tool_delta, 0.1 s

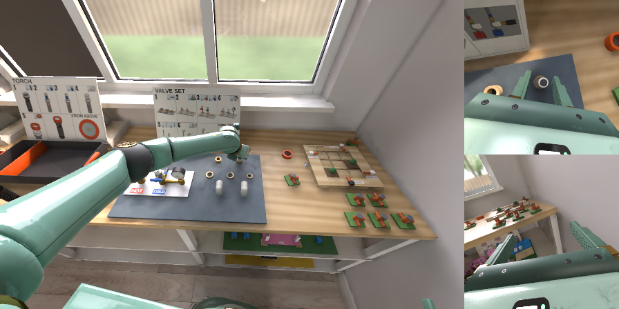R 553 563 -7, 37 7 93, 93 3 -37, 110. L 35 536 520, 24 85 48, 90 -1 -44, 42. Camera 594, 0 71 70, 100 0 0

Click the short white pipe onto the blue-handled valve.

R500500500 L501500500500500500466
